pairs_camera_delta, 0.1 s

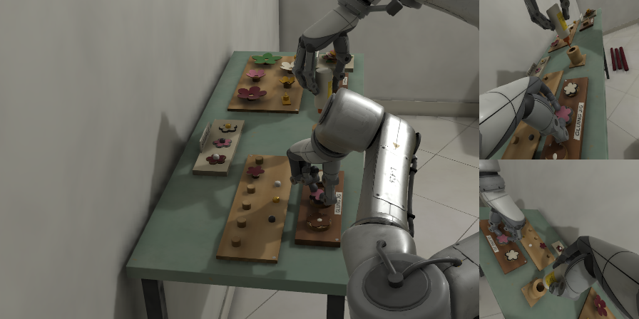R 164 -147 1209, 5 86 51, -96 17 -20, 28, tips 15 26 135, 26 69 136, 6 72 135, -11 64 131. L 139 63 1097, 8 85 52, 47 43 -77, 8, tips 17 -33 122, 18 -67 123, 7 -48 70, -11 -45 62. Camera 645, -5 -86 -51

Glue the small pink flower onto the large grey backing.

R: position x=+0 y=+0 z=+0 grip=-15 thumb thumb_x=+0 thumb_y=+8 thumb_z=-2 index index_x=-1 index_y=-6 index_z=-2 middle middle_x=+0 middle_y=-2 middle_z=+0 ring ring_x=+0 ring_y=+0 ring_z=+0 | L: position x=+0 y=+2 z=+1 rotation rx=+0.0 ry=+0.0 rz=+0.0 grip=-8 thumb thumb_x=+0 thumb_y=-5 thumb_z=-2 index index_x=+1 index_y=+4 index_z=-2 middle middle_x=+0 middle_y=+0 middle_z=+0 ring ring_x=+0 ring_y=+0 ring_z=+0
